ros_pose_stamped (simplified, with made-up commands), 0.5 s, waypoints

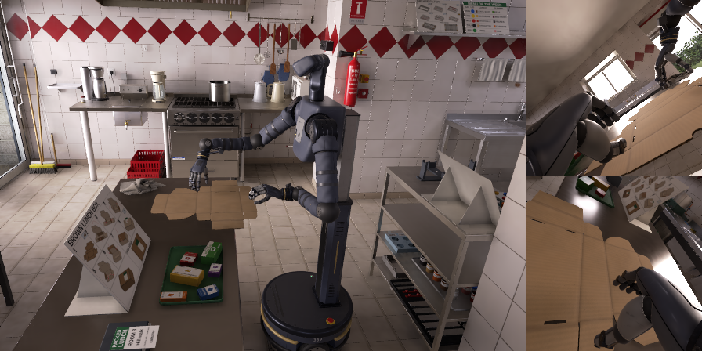R 591 -157 931, -7 6 -100, 49 87 2, 88, tips 15 -5 124, 21 98 126, 4 98 125, -13 99 122, -27 97 106. L 336 55 942, 80 -2 -59, -59 2 -80, 29, tips 15 -26 124, 21 -70 125, 4 -70 125, -12 -71 121, -28 -73 109. Base. Camera 538 1677 1740, -14 -91 -38, -99 14 3
right_pose: {position: {x: 0.5910, y: -0.1567, z: 0.9313}, orientation: {x: -0.250, y: -0.967, z: -0.019, w: 0.041}}
right_gripper: {position: 0.0877}
right_thumb: {thumb_x: 0.0150, thumb_y: -0.0046, thumb_z: 0.1244}
right_index: {index_x: 0.0211, index_y: 0.0981, index_z: 0.1255}
right_middle: {middle_x: 0.0037, middle_y: 0.0981, middle_z: 0.1252}
right_ring: {ring_x: -0.0126, ring_y: 0.0985, ring_z: 0.1220}
right_little: {little_x: -0.0274, little_y: 0.0970, little_z: 0.1061}
left_pose: {position: {x: 0.3364, y: 0.0549, z: 0.9416}, orientation: {x: -0.621, y: 0.642, z: -0.320, w: 0.316}}
left_gripper: {position: 0.0294}
left_thumb: {thumb_x: 0.0154, thumb_y: -0.0255, thumb_z: 0.1239}
left_index: {index_x: 0.0208, index_y: -0.0697, index_z: 0.1251}
left_middle: {middle_x: 0.0041, middle_y: -0.0701, middle_z: 0.1249}
left_ring: {ring_x: -0.0121, ring_y: -0.0708, ring_z: 0.1215}
left_little: {little_x: -0.0278, little_y: -0.0727, little_z: 0.1091}
base: {forward: 0.0000, left: 0.0000, turn_left: 0.000}

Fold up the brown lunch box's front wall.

right_pose: {position: {x: 0.5956, y: -0.1290, z: 0.9329}, orientation: {x: -0.118, y: -0.990, z: 0.000, w: 0.073}}
right_gripper: {position: 0.0960}
right_thumb: {thumb_x: 0.0150, thumb_y: -0.0120, thumb_z: 0.1230}
right_index: {index_x: 0.0212, index_y: 0.1058, index_z: 0.1242}
right_middle: {middle_x: 0.0037, middle_y: 0.1061, middle_z: 0.1252}
right_ring: {ring_x: -0.0126, ring_y: 0.1066, ring_z: 0.1220}
right_little: {little_x: -0.0277, little_y: 0.1043, little_z: 0.1025}
left_pose: {position: {x: 0.2874, y: 0.0326, z: 0.8924}, orientation: {x: -0.598, y: 0.608, z: -0.373, w: 0.367}}
left_gripper: {position: 0.0289}
left_thumb: {thumb_x: 0.0155, thumb_y: -0.0249, thumb_z: 0.1239}
left_index: {index_x: 0.0208, index_y: -0.0685, index_z: 0.1250}
left_middle: {middle_x: 0.0041, middle_y: -0.0691, middle_z: 0.1249}
left_ring: {ring_x: -0.0121, ring_y: -0.0704, ring_z: 0.1215}
left_little: {little_x: -0.0277, little_y: -0.0727, little_z: 0.1090}
